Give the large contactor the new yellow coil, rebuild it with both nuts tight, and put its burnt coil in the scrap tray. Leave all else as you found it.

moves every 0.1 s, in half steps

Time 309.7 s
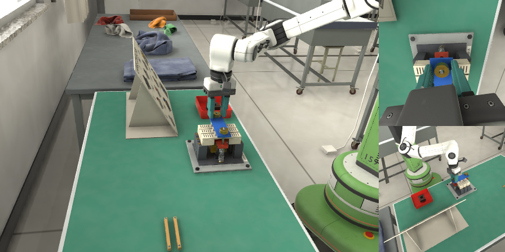C529 R530631499500600500593500537035e584576566

R500500500500392500500
R500498502500388500500e483458514
R502498500500388500500
R500498500500388500500e484458510
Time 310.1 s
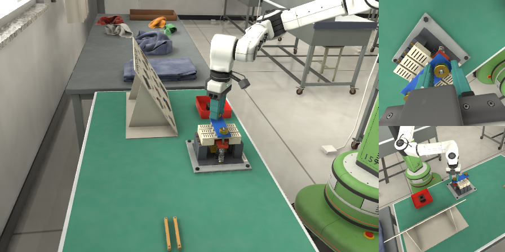C529 R530632500500600500537500593036e581568569

R500500500500388500500
R500498500500388500500
R502500500501388498500e484462504
R500498500502388500500
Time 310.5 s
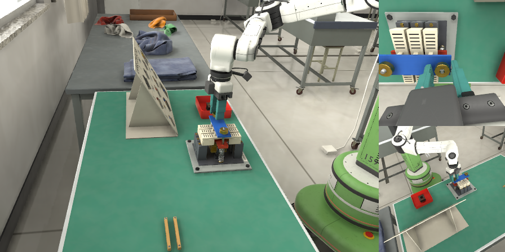C529 R530632499500600500457500590036e577560570

R500498500500390500500
R500498500500390500500e490466500
R500500500500388500500
R500500500500388500500
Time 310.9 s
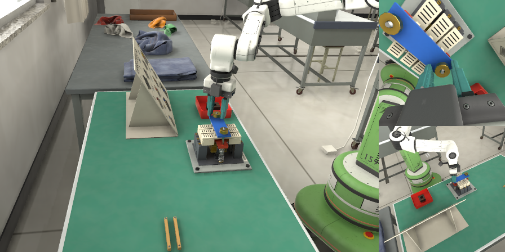C529 R529631500500600500405500530036e575553570

R502500500500388500500e489468497
R500498500500388500500
R500498502500388500500
R500498500500388500500e492474494
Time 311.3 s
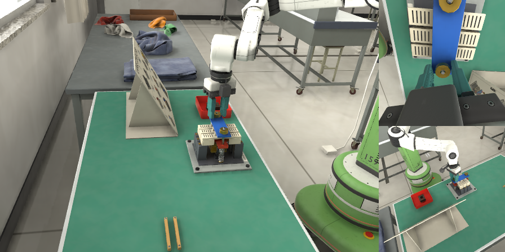C529 R530632500500600500413500450036e573547570

R500498500502388500500
R500500500500388500500
R500500500500388500500e493478496
R500498500500388500500
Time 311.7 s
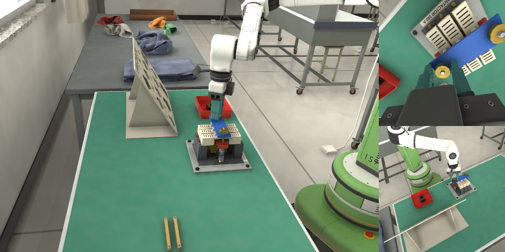C529 R529632500500600500478500403036e572542568

R500498500500388500500e492476494
R500500502500388500500
R500498500500388500500
R502498500500396500500e497482495
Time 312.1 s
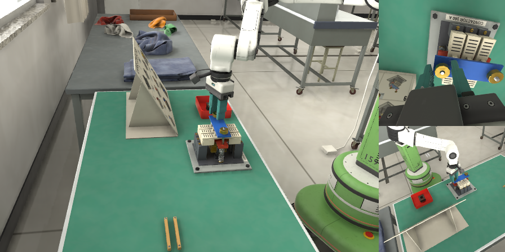C529 R529631500500600500556500417036e570538567

R500500500500434500500
hold
hold
R500498500500500500465
hold
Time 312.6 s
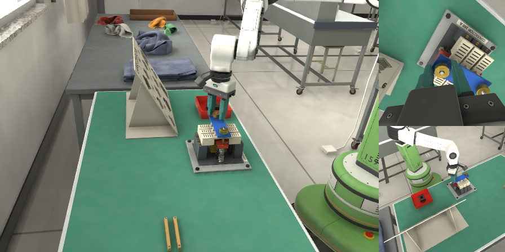C529 R529632500500600500578500437035e570536566

hold
hold
hold
hold
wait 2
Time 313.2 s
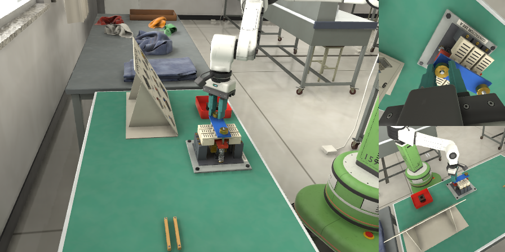C529 R529632500500600500578500437026e570536566

R502500500500546500500
R502500500500592500500e503512505
R502500500500610500500
R502500500500612500500
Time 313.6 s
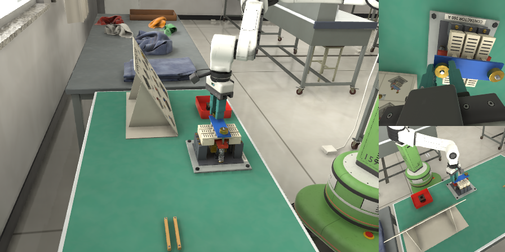C529 R529632500500600500536500407026e570538567

R502500500500612500500e506518507
R502500501500612500500
R500500502500612500500
R500500502500612500500e508522506
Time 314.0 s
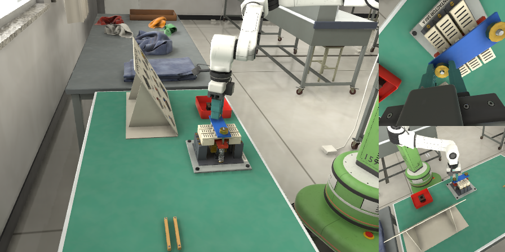C529 R529632499500600500456500410026e572543568

R502500501500612500500
R502500501500612500500
R502500501500612500500e510526506
R502500501500612500500
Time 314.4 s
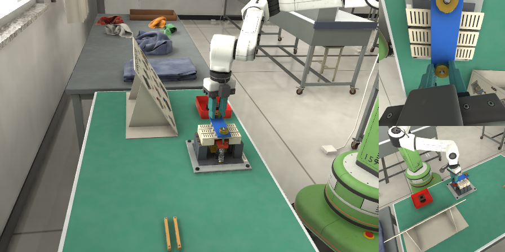C529 R529632499500600500404500471026e574548569

R502500501500612500500e509526504
R502500501500612502500
R502500501500612500500
R502500501500612500500e511530502
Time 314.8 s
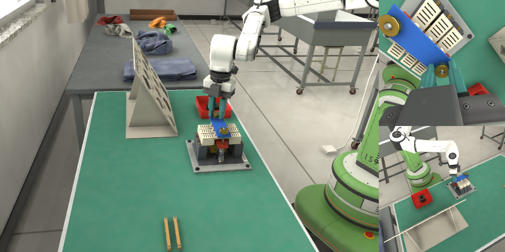C529 R529632499500600500414500551026e576555570

R502500501500612500500
R502500501500612500500
R502500501500612500500e512534499
R502500501500612500500
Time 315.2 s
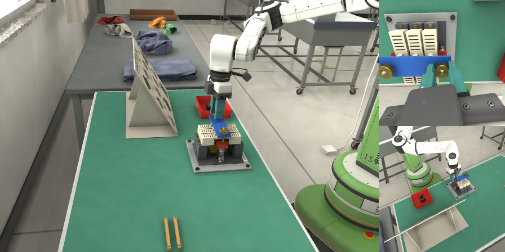C529 R529632499500600500479500598026e578562570

R502500501500612500500e514534497
R502500501500612500500
R502500501500612500500e517538492
R502500501500614500500
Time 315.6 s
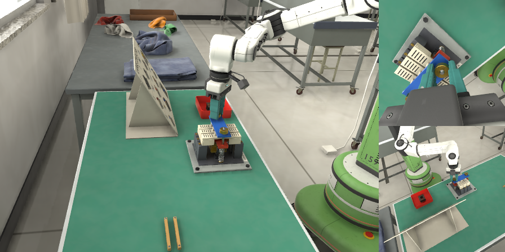C529 R529632500500600500557500582026e581569568

R502500500500614500500e518540489
R502500500500604500514
R502500500500566500509
hold
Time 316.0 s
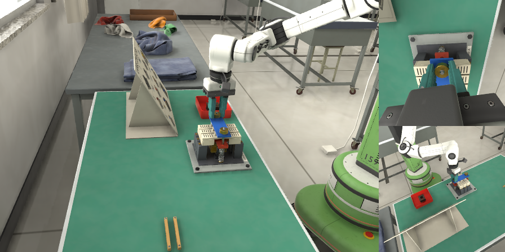C529 R529632500500600500597500526028e584577565

hold
R500498502500492500500
R500498502500454500500e492480510
R500498500500414500500
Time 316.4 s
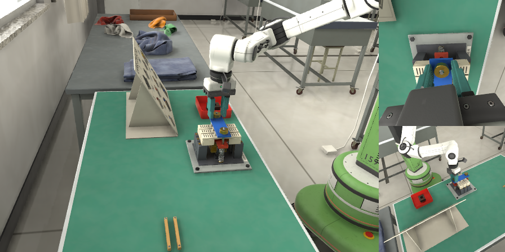C529 R530632500500600500593499537035e584575566

R500500500500392500500e483458514
R500500500500388500500
R500498500500388500500e484458512
R502498500500388500500
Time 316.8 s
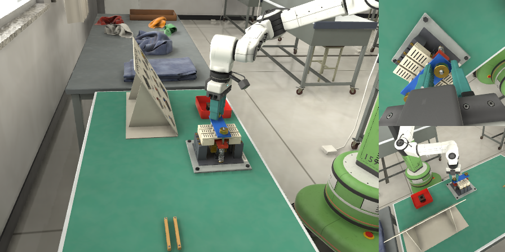C529 R529632500500600500537500593035e580567569

R500498500500388500500e485460508
R500500500500388498500
R500500500500388498500
R500500500500388500500e488464503
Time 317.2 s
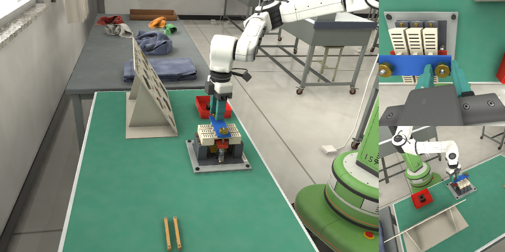C529 R530632500500600500457500590035e577560570

R500498500500388500500
R500498500500388500500
R502500500500388500500e489468498
R500498500500388500500
